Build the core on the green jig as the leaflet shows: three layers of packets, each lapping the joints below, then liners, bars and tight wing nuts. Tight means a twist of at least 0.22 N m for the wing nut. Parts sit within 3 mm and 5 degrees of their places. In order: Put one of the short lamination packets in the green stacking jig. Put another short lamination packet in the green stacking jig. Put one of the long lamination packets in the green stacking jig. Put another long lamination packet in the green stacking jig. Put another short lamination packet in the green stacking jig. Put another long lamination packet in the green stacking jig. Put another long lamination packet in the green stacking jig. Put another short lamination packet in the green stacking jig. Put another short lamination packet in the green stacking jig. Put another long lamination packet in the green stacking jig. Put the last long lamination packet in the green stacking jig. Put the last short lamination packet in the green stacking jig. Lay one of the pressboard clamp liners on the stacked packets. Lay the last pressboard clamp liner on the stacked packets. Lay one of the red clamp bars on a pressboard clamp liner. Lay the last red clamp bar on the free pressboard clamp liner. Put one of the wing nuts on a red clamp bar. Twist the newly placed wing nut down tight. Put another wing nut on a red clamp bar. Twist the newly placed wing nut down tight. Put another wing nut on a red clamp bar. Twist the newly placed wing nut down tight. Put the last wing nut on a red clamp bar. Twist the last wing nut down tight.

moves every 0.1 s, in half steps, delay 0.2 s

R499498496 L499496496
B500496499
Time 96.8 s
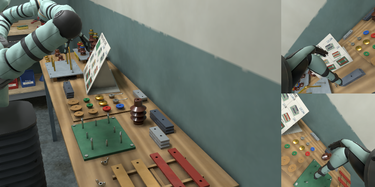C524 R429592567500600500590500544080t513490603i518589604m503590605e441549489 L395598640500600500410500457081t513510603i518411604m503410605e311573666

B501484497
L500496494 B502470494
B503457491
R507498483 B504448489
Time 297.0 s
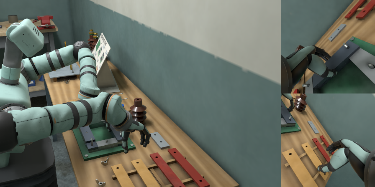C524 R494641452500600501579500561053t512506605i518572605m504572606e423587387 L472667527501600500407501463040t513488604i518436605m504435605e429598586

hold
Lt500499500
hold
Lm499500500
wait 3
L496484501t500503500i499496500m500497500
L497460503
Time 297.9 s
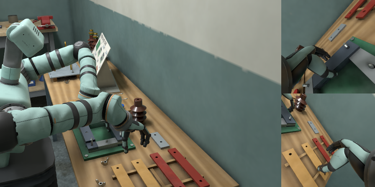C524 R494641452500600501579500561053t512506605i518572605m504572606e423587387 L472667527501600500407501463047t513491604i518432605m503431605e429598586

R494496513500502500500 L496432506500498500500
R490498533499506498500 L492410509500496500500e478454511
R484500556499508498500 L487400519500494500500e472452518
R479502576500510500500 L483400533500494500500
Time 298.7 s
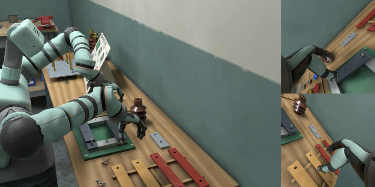C524 R490642468500600500584500554053t512506605i518572605m504572606e436593390 L468638534501600499409501458053t513493604i517428605m503428605e418581593

R477506590500514500500e604550582 L456450586503494501500
R475510590499512498500e591534592 L456462590501494502500
R477516579499512498500e572526592 L454472591501494502500
R481526563500510500500e552526576 L453480593501494502500
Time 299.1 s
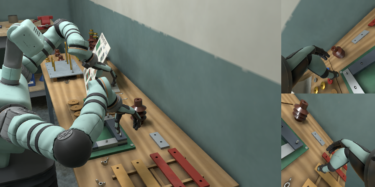C524 R486644488499600500589501545053t512506605i518572605m504572606e460607403 L460625550502600500411501455053t513493604i517428605m503428605e404575606

R486530540502508499500 L451486594501494502500
R493528517 L451494594501494502500
R496518501 L453498593503494501500
R497508499 L453498593503494501500
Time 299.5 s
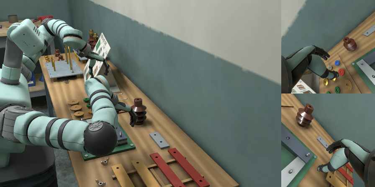C524 R482650502500600500592500538053t512506605i518572605m504572606e472612419 L450620571501600499413501451053t513493604i517428605m503428605e384577620

L453500595501494502500
L453504595501494502500
L453510593501492502500
L454516591503492501500
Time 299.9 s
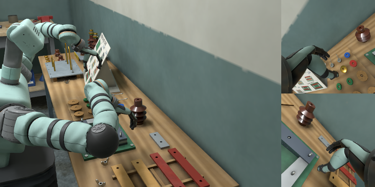C524 R482652503500600500593500538053t512506605i518572605m504572606e472614420 L440620592501600499415501448053t513493604i517428605m503428605e363584629

L455526588503494501500
L458538583503494501500
L465548566501494502500
L476556543500496500500
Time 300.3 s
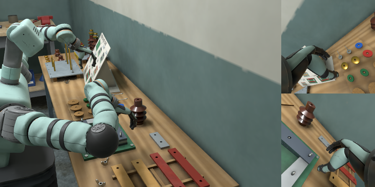C524 R482652503500600500593500538053t512506605i518572605m504572606e472614420 L430625612500600500417500444053t513493604i517428605m503428605e343593630

L487552523502496499500
L494540508
L498524501
hold
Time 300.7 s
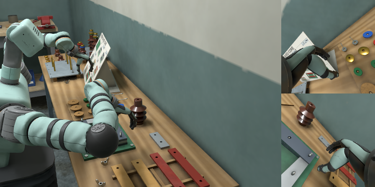C524 R482652503500600500593500538053t512506605i518572605m504572606e472614420 L425637623500600500419500441053t513493604i517428605m503428605e333598628

hold
hold
hold
hold
R501498496 L498496494
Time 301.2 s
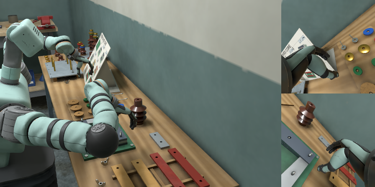C524 R482652503500600500593500538053t512506605i518572605m504572606e472614420 L425640624500600500420500440053t513493604i517428605m503428605e333598628

hold
hold
L499498498
hold
B499500500
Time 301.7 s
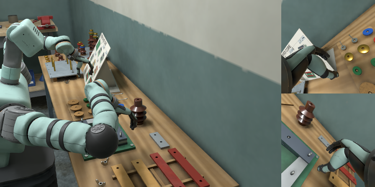C524 R482653502500600500593500538053t512506605i518572605m504572606e472614419 L424640623500600500420500440053t513493604i517428605m503428605e333598628

B490500500
B475501500
B463502500
B458502500
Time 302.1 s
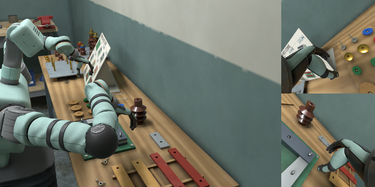C524 R481653502500600500593500538053t512506605i518572605m504572606e470614418 L424641623500600500420500440053t513493604i517428605m503428605e331598628

B463502500
B477501500
hold
hold
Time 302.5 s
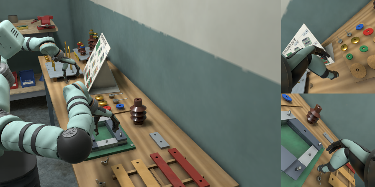C524 R463651495501600500593499538053t512506605i518572605m504572606e455614413 L405639616501600501420501440053t513493604i517428605m503428605e315598622

hold
hold
hold
hold
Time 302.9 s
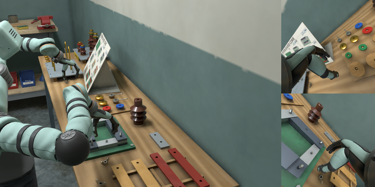C524 R464654496499600500593501538053t512506605i518572605m504572606e453615412 L407641617499600500420499440053t513493604i517428605m503428605e314598622

hold
hold
hold
hold
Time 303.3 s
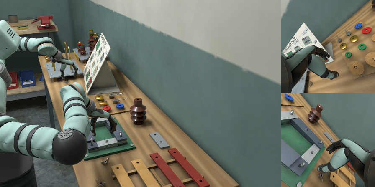C524 R463652495500600500593500538053t512506605i518572605m504572606e453614412 L405640616500600500420500440053t513493604i517428605m503428605e314598621

R519494506
R545492517
R570496528
R588498537
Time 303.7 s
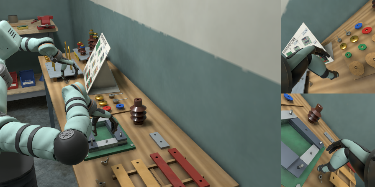C524 R465652496500600500593500538053t512506605i518572605m504572606e453615413 L405640616500600500420500440053t513493604i517428605m503428605e314598621

R595498540
R597496538
R597498538
R595500539
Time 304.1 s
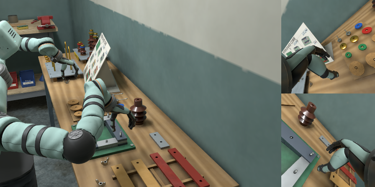C524 R483652504499600500593501538053t512506605i518572605m504572606e457619421 L406641616500600500420500440053t513493604i517428605m503428605e314598621

R594508537
R591518535
R573532529
R550540519
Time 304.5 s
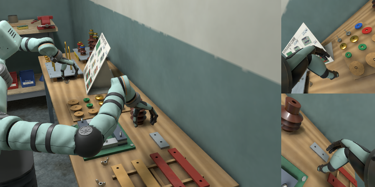C524 R504653513499600500592501538053t513506605i518572605m504572606e460623434 L406640616500600500420500440053t513493604i517428605m503428605e314598621

R528538508
R509530501
R499516498
hold
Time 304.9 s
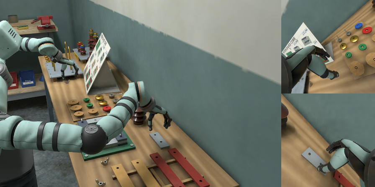C524 R517661518499600500593501538053t513506605i518572605m504572606e461628443 L406641616500600500420500440053t513493604i517428605m503428605e314598621

hold
R499522498501500497500
R501546496503500495500
R501546496
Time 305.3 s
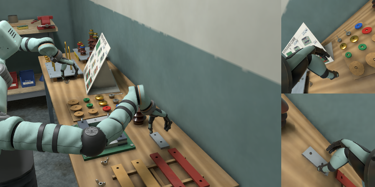C524 R517664518500600500593500538053t513506605i518572605m504572606e461630443 L406640616500600500420500440053t513493604i517428605m503428605e314598621

R499532496t500502500i500497500m500497500
R497520499t500503500m500499500
R497512499t501512499i499492500m500496499
Rt500501500i500499500m500499500
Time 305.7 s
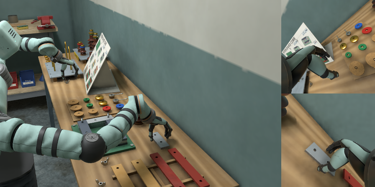C524 R517673517502600501593498538053t513506605i518571605m504572606e460635442 L406641616500600500420500440053t513493604i517428605m503428605e314598621

Rt500510499i500494499m500495499
R499500498t500501500i500498500m500498500
Rt500504500i500495500m500495500
Rt500504500i500496500m500496500
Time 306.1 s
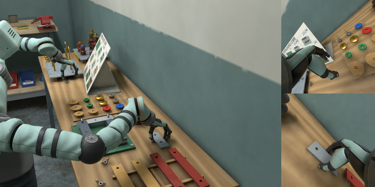C524 R517675517502600501592498538043t513512604i518567605m504569605e459636442 L405640616500600500420500440053t513493604i517428605m503428605e314598621

Ri500498500m500495500
Rt500505500i500501500m500495500
Rm499500500
Rt500509499i500494499m500498499
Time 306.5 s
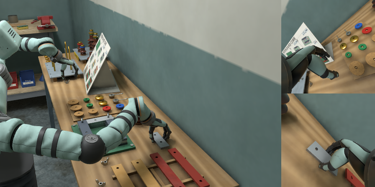C524 R517675518502600501592498538038t513513604i518563605m504563605e459636442 L405641616500600500420500440053t513493604i517428605m503428605e314598621

Rt501519496i499487498m500495498
Rt502526493i499483496m500491497
hold
Rt502526493i500483496m500490498
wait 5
R499480496499496498500
R497460497499488498500
